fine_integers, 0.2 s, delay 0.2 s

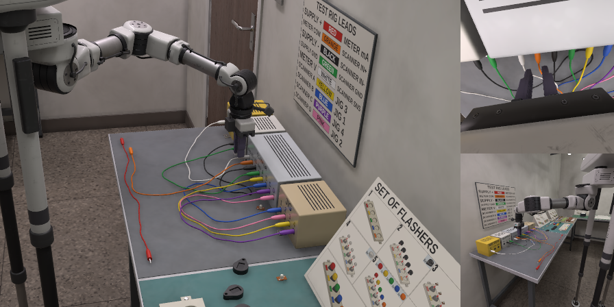R 741 -142 81, 1 0 -100, -24 -97 0, 19. Base. Camera -253 -1430 946, 53 71 -47, 82 -58 5
74061,-14199,8116,-31149,3795,-136,1881,0,0,0

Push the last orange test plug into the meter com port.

69717,-9032,8516,-31412,-556,-26,1881,-1,-2,0
